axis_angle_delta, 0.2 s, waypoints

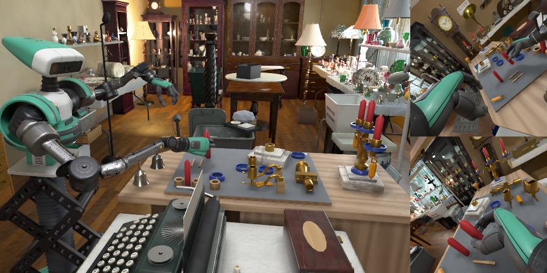R 675 -3 135, 27 89 -38, 96 -28 1, 18, tips 15 29 124, 23 62 125, 6 62 125, -10 43 56, -22 42 51. L 500 241 262, 24 -9 -97, -91 33 -26, 41, tips 15 -19 125, 24 -74 126, 6 -75 125, -10 -40 66, -22 -39 60. Base. Camera 623 -1315 609, 3 95 -32, 100 -4 0

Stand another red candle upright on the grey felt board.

right position: 3.6 4.7 -3.4; rotation: 0.95 -0.21 -0.25 9.7; gripper: 0.4; thumb: 0.1 1.3 -0.4; index: -0.1 -0.6 -0.2; middle: 0.0 -0.7 -0.3; ring: 0.0 0.0 0.0; little: 0.1 -0.1 0.1
left rotation: -0.91 0.03 -0.42 0.1; gripper: 4.1; thumb: 0.0 0.0 0.0; ring: 0.0 0.0 0.0; little: 0.1 0.0 0.0
base: 0.0 0.0 0.0
